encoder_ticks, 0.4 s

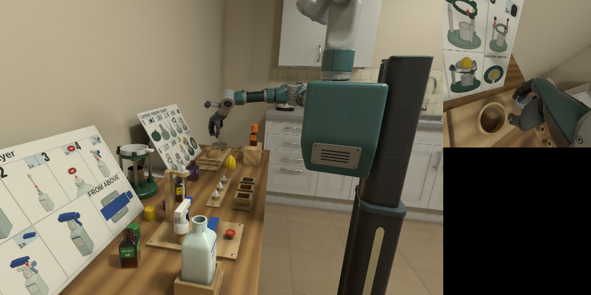R joints 95 73 -101 86 59 -64 64, 586 -488 120, 0 1 -100, 76 -65 0, 32, tips 15 23 124, 24 70 125, 6 70 125, -10 40 66, -22 39 60. Torso joints 644. Base. Camera 73 730 420, 35 -90 -27, -93 -37 3
3131,2874,895,3032,2720,1323,2771,32,15,23,124,24,70,125,6,70,125,-10,40,66,-22,39,60,644,0,0,2048

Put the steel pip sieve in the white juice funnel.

3090,2852,882,2831,2788,1435,2652,32,14,23,124,24,70,125,6,70,125,-10,40,66,-21,39,60,647,0,0,2048
